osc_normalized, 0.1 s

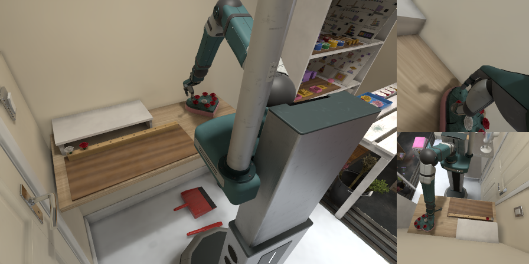R 697 -31 120, 3 -15 -99, 99 13 1, 26, tips 15 18 125, 15 75 125, 6 43 74. Base. Camera -331 417 734, 70 -36 -61, -41 -91 6

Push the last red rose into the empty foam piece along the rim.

[-0.049, 0.170, 0.001, 0.007, 0.003, 0.050, 0.46, 0.000, 0.000, 0.000, 0.000, 0.000, 0.000, 0.000, 0.000, 0.000, 0.000, 0.000, 0.000]
